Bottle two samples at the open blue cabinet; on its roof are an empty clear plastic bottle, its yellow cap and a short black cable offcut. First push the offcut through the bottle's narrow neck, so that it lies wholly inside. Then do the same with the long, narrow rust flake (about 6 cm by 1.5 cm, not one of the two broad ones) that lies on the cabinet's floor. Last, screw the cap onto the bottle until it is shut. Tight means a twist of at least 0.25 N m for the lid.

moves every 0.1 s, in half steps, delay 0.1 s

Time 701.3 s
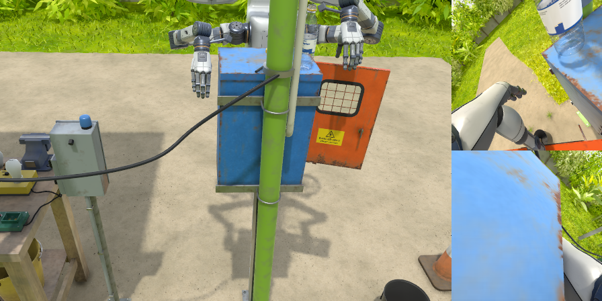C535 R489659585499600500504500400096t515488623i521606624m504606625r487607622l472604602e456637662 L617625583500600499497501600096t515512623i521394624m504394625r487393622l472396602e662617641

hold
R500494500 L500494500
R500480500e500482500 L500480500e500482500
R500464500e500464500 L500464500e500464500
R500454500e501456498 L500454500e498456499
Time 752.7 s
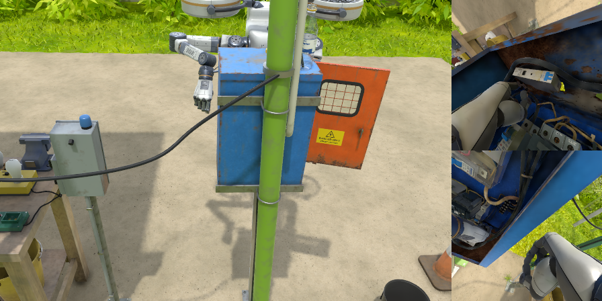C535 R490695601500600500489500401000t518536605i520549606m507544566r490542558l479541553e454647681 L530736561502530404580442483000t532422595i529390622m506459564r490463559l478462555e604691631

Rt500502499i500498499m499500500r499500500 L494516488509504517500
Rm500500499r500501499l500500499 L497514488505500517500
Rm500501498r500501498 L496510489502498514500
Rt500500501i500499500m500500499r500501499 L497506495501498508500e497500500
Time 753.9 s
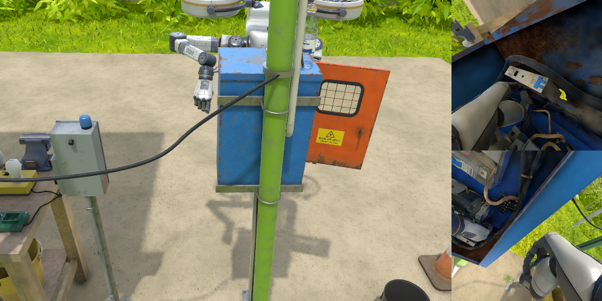C535 R490695601500600500489500401000t518536605i520549606m507544566r490542558l479540553e454647681 L528740557497526403588455486000t532422595i529390622m506459564r490463559l478462555e603694634

Ri500500499r500499501l500500501 L498508496495498506500e495508509
Ri500499500m500500502 L499510494501498508500e496498499
Rt500502499i500498499m500500501r500500501 L502510494505498509500
Rm500500499r500501499l501500500 L502510497509496507500
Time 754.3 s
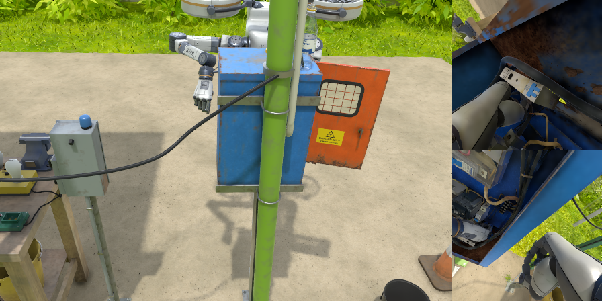C535 R490695601500600500489500401000t518537605i520549606m507544567r490541559l478540554e454647681 L528742556497527404591461486000t532422595i528391622m506459564r490463559l478462555e602695635

Rl501501499 L502506497506496505500
Rt499500500i500499500 Li501498499
Rm500500501r500500501l501500500 L501504498i502498499
Rr500499501l500499501
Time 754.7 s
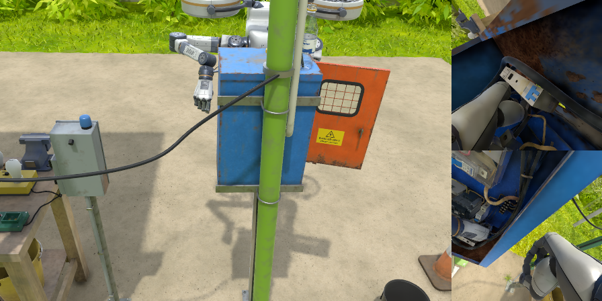C535 R490695601500600500489500401000t517536605i520549607m507544567r490542559l479541553e454647681 L528742556498529404592463487000t532422595i527392622m506459564r490463559l478462555e601695635

hold
Rt501502499i501498499 L503500502499496494500i502497499
Rm500500499r500500499l500500499 L505498507497494490500i503497499
Ri500498499m500501498r500501498l500501499 L508498509499492489500
Rt501500500i499500500m500500499r500501499 L508498509501490486500
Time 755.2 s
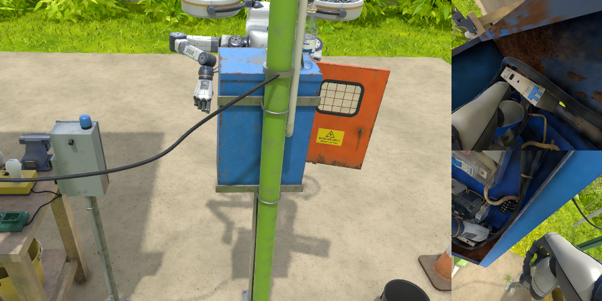C535 R490696601500600500489500401000t518536605i520548607m507544567r490541559l478540554e454647681 L529742557502528404591460490000t532422595i528389621m506459564r490463559l478462555e602695635

Rt500500501m500500501r500500501l501500500 L508498509502490484500
Rt500501500l501499501 L507498508505490487500
Rt500501500 L508498506509488489500i503500500
Rt500502499i500498499l500500501 L506498505509488489500
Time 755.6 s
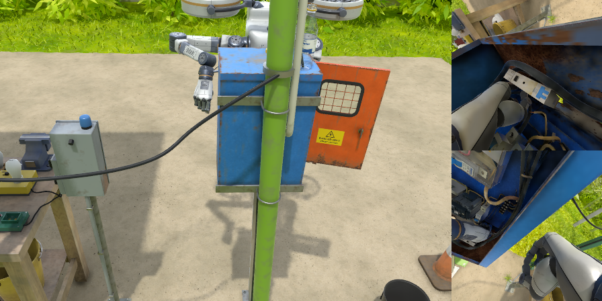C535 R490696601500600500489500401000t518536606i520549607m507544567r490542560l479540554e454647681 L531741559513531406587451496000t532422595i528389621m506459564r490463559l478462555e600694634

Rm500500499r499500499l500501499 L506498505509488492500i504501500e486482489
Rr499501498 L506498505511488493500e487478487
Rt500500499i500500499r500500499 L506498502512490491500e484478488
Rm500500501l500500501 L504498501515492491500
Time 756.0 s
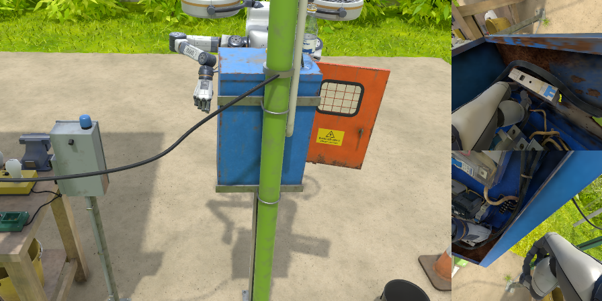C535 R490695601500600500489500401000t518536605i520549607m507544566r490542558l478541553e454647681 L532740560522537410585447499000t532422595i529390621m506459564r490463559l478462555e597690632

Rr500500501 L504498501515492491500
Rt500501500i500499500r500500502 L504498501513492493500
Rt500502499i500498499r499500500l501500500 L504500501513490493500
Rm500500499r500500499l501500499 L504500501513490493500
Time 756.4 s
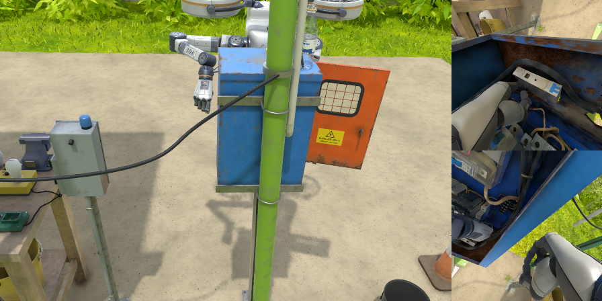C535 R490696601500600500489500401000t518536605i520549607m507544567r490542560l478541554e454647681 L533740560529544415582443499000t532422595i529390621m506459564r490463559l478462555e593686631

Rm500501498
Rt500500501i500500501m500500499 L502502501502498497500
Ri500500501m500500501r500500501
Rl500500501 Li503499499
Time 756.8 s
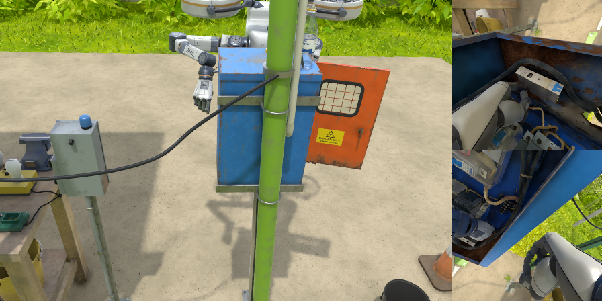C535 R490695601500600500489500401000t517536605i520549607m507544566r490542559l479541553e454647681 L533740561533547418581442500000t532422595i529391622m506459564r490463559l478462555e591685631

Rt500502499i500499499
Ri500498498m499500500r500500499 L500498500497504498500
Rm500500499l500500499 L499494502492508497500
Rt501500500i500500499m500500498r500501498 L497492500491510498500i502500500
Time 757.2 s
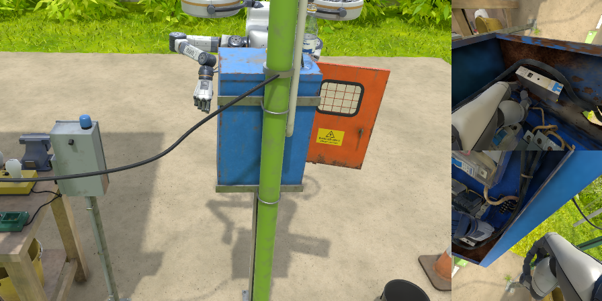C535 R490696601500600500489500401000t517537605i520549606m507544566r490542559l478541554e454647681 L533739561531544416580440499000t532422595i531390621m506459564r490463559l478462555e592686631

Rm500500499r499500500l501500500 L494492501492510501500i500499500
Rm500500501r500500501 L491496498489512504500i498500501
Rt500501500i500499500m500500502r500499502 L491500495489514507500
Rt500502499i500498499m500500501r500500501 L491502495490516510500i498501500
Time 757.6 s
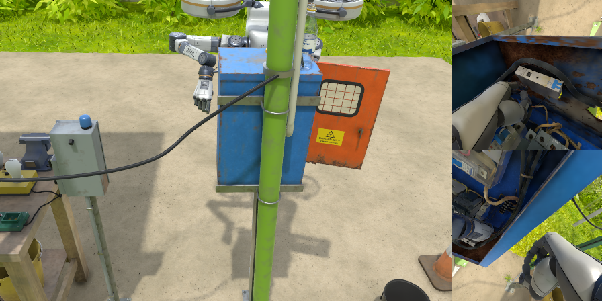C535 R490695601500600500489500401000t518536605i520549607m507544567r490541560l479541554e454647681 L531738560521538410582443496000t532422595i530390621m506459564r490463559l478462555e596687631

Rm500500499r500500499l500500499 L494504495491518511500
Rr500501498 L494504495491518511500i499500500
Rt500499500i500499500r500500499 L492504494490516510500
Rm500500501r500500501l500500501 L493506492489514511500
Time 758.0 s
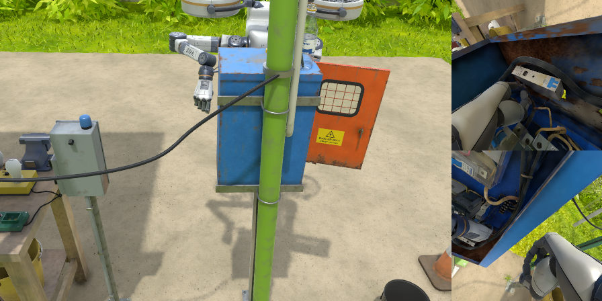C535 R490695601500600500489500401000t518537605i520549606m507544566r490542558l478541553e454647681 L529739559508533406585449489000t532422595i529390621m506459564r490463559l478462555e601690631

L493506489489512514500
Rt500501500m500500502 L494506488492506514500
Rt500503499i500498499m499500500l501500500 L496508489495502513500
Rm500500499r500500499l501500499 L497508495497500510500
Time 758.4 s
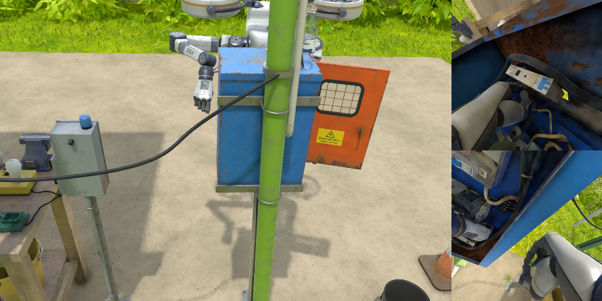C535 R490695601500600500489500401000t518536605i520549607m506544567r490542560l478541554e454647681 L528740556500527404590458488000t532422595i529390621m506459564r490463559l478462555e601693633

Rm500501498r500501498 L500510497499498507500
Rt501500500i500500499r500500499l500500499 L500510500502496504500
Rt501500500i500501500m500500501l500500501 L500508500502494501500e492500501
Rt501500500i500500499r500499501 L503504502498492499500e496498499
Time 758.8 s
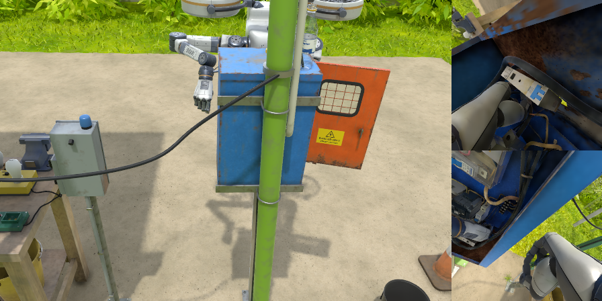C535 R490696601500600500489500401000t518536605i520549606m507545565r490542558l478541553e454647681 L527742556502528404591460490000t532422595i528390622m506459564r490463559l478462555e600694634

Rt499500500i500499500m500499502r500500502 L509500502495492496500e498502499
Rt500502499i501498499r500500501 L512498501493488492500
Rm500500499r500501499l500500499 L509498505493486489500i502500500
Ri500498499m500501498 L506498505493486489500
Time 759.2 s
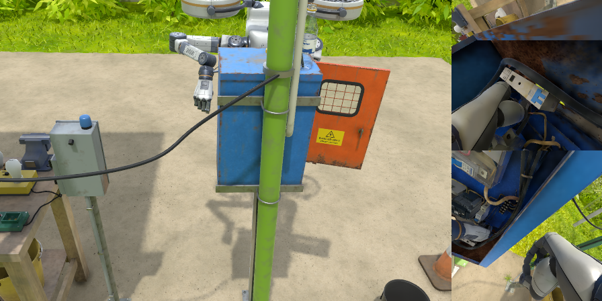C535 R490695601500600500489500401000t518537605i520549606m507544567r490542560l478541554e454647681 L530741557511524403590456499000t532422595i528390622m506459564r490463559l478462555e599695635

Rt500500501i499500500m500501499 L508498503494488488500
Rm500500501r500500501l501500500 L509498502495488486500i502499499
Rl501500501 L510498500498490486500
Rt500501499i500499499r500499501 L508498499500494487500
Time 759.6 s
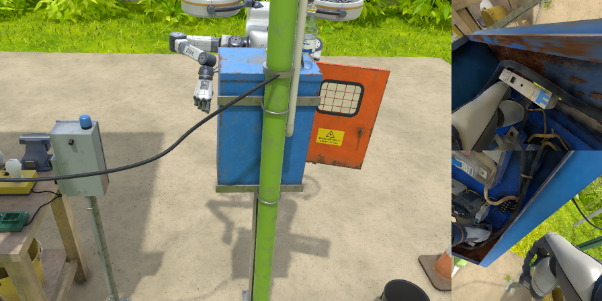C535 R490695601500600500489500401000t518536606i520549607m507544567r490542559l479541554e454647681 L532740557521519404585448509000t532422595i528391622m506459564r490463559l478462555e596695636

Rt500502499i500498499 L508496496501496488500
Rm500500499r499500499l500500499 L508496496498498486500
Rt500502499m500500498r499501498 L508496496497500485500t500501500i503498499
Rt501500500i500499500m500500499r500501499 L507498495
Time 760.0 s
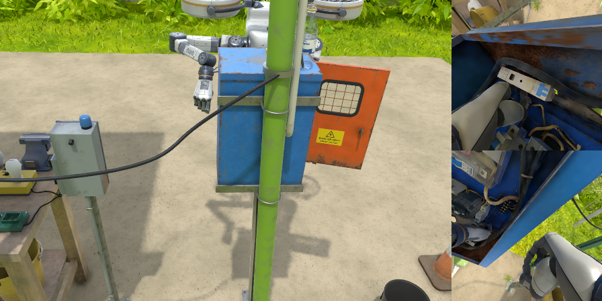C535 R490696601500600500489500401000t518537605i520549607m507544566r490542559l479541553e454647681 L533739557524516404580441510000t533420593i528391621m506459564r490463559l478462555e594694636

Rt500499500m500500501 L505500494499500494500t500503502
Rt500499500r500499501l500500501 Lt500503504
Rt500501500 Lt500504505
Rt500503499i500498499
Rm500500499r500501499l501500499 L504498495504500498500t500505505i502498500
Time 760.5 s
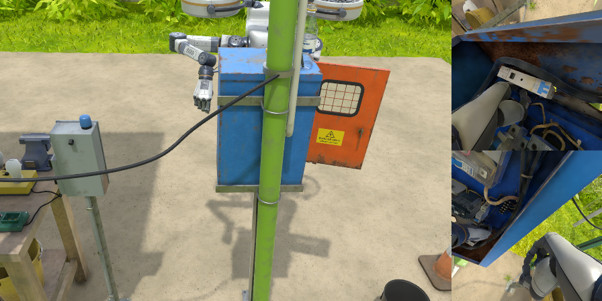C535 R490695601500600500489500401000t518536606i520549607m507544567r490541559l478541554e454647681 L533739557524515404579439510000t533420592i529391621m506459564r490463559l478462555e594693636

L502494497511500499500t500505506
Rt500500499i500500499 L500492500516500500500t499505506
Rt501500500m500500501r500500501l500500501 L496492502516500502500i502497499e504482482
Rt501500500 L492496504516502505500e505480484
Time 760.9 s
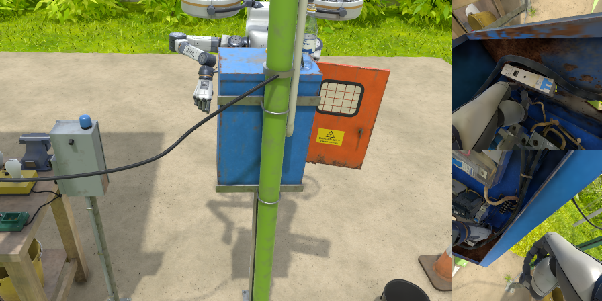C535 R490696601500600500489500401000t518536605i520549606m507544566r490542559l479541553e454647681 L533738558525525406579439504000t533424597i530389621m506459564r490463559l478462555e595691634

Rt500501500i500499500r500499502 L491498505514506508500t500499499i499500500e511486486
Rt500502499i500498499r499500500 L489500504510510510500t500498497i498501500
Rm499500499r500500499l500500499 L492502501507512511500t500497497
Rm499501498r500501498 L490502500503514512500i499501500
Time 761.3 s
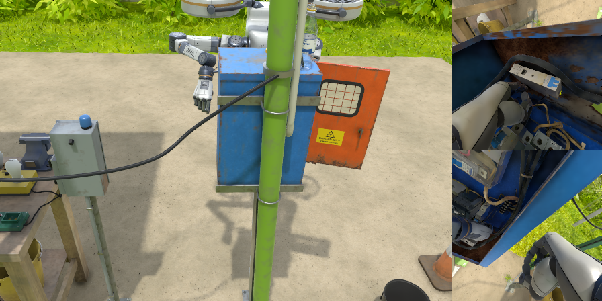C535 R490695601500600500489500401000t518537605i520549606m507544567r490542560l478541554e454647681 L530739559516534407583444494000t532423596i529390621m506459564r490463559l478462555e598689631

Rt500500501i500499500m500500499 L492502497501516511500
Rt500500501i500500501m500500501r500500501l501500500 L492504497501516511500
Rt500501500i500500501l501500501 L491502495500516510500
Ri500499499m500500502 L492502497498510506500
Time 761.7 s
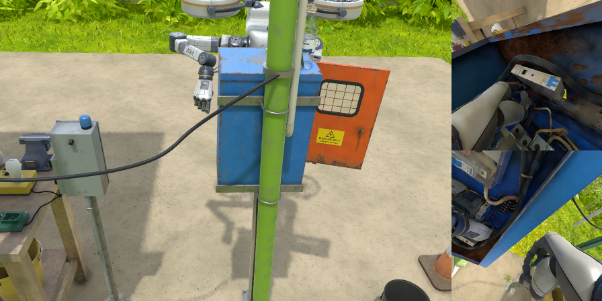C535 R490695601500600500489500401000t518536606i520549607m507544566r490542559l478541553e454647681 L528739558504536407586451485000t532422595i529390621m506459564r490463559l478462555e601689630

Rt500502498i500498498m500501500r500500499
Rm500500499l500500499
Rt500500499i500500499m500500498
Rm500499500
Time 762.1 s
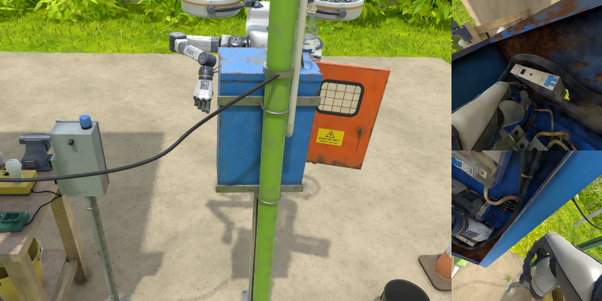C535 R490695601500600500489500401000t518537605i520549606m507544566r490542559l478541553e454647681 L528739558501535406586452483000t532422595i529390621m506459564r490463559l478462555e601690631

Rm500500501r500500501l500500501 Le502488491
Rt500501500i500499500m500500502 Le501476483
Rt500502500i500498500m500501500 Le499472482
Rm500500499r500500499l501500499 Le498470483
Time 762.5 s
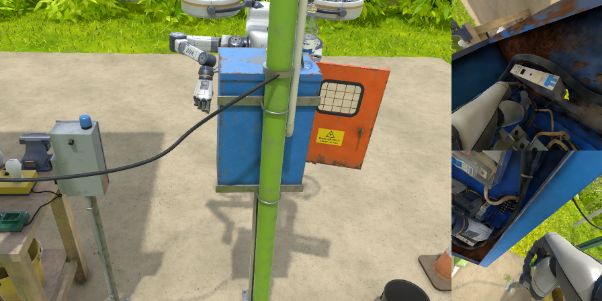C535 R490695601500600500489500401000t517536605i520549607m507544567r490542560l478541554e454647681 L528739558501535406586452483000t532422595i529390621m506459564r490463559l478462555e601685628

Ri500498499m500500498 L497498500e494470485
Rt501500500i500500499m500500499 L500500500
Rm500500501r499500500l500500501
Rr500500501
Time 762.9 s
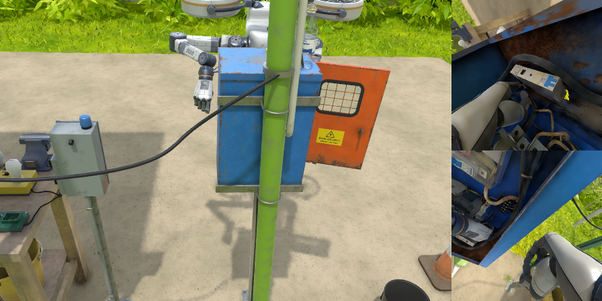C535 R490696601500600500489500401000t518536606i520549606m507544566r490542559l479541553e454647681 L528740558501535406586452483000t532422595i529390621m506459564r490463559l478462555e601685627

Ri500499500m500500502
Ri500499500r500500501
L500502500
Rt500502499i501498499m500500499r500500499 L499504502495496503500
Rl500500499 L500504503491490508500
Ri500498499m500500498r500501498l500500498 L500506500492490514500
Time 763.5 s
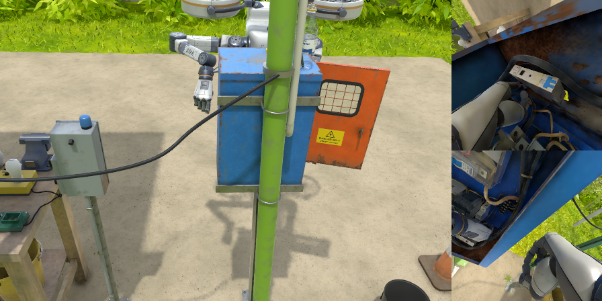C535 R490696601500600500489500401000t518537605i520549607m507544567r490542559l478541554e454647681 L528740558503532405588454487000t532422595i529390621m506459564r490463559l478462555e601688629

Rt499500500i499500500r500500499l500500499 L501508493495494516500
Rt499500500m500500501r500500501l501500500 L499510489497496513500
Rt500499500l501500501 L497506488503496510500
Rt500501500l501500502 L496502492
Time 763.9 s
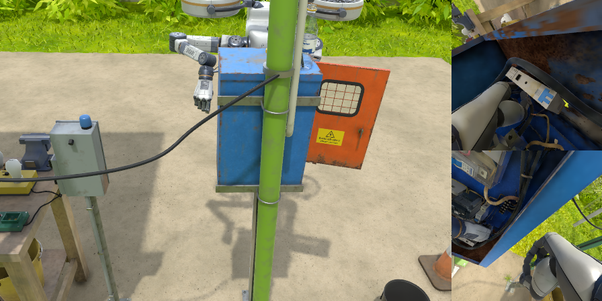C535 R490695601500600500489500401000t517536605i520549607m507544566r490542559l478541553e454647681 L528742556504530405592462492000t532422595i529390621m506459564r490463559l478462555e600691632

Rt501502499i501498499l500500501 L498500496500500503500
Rm500500499r500500499l500500499
Rm500500498r500500498
Rt500499500i499500500m500500499
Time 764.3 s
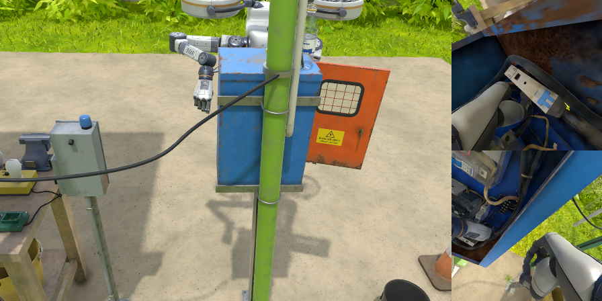C535 R490695601500600500489500401000t518537605i520549607m507544566r490542559l479541553e454647681 L527742556503531405593464492000t532422595i529390621m506459564r490463559l478462555e599691632

Rt500499500i499500500m500500501r499500500l500500501 L501502498503494502500t501500500
Rt500500501r500500501 L500504497505488507500
Rt500502499i500498498 L501506498505484509500t501501500
Ri500498499m500500499l501500500 L504506498504482511500
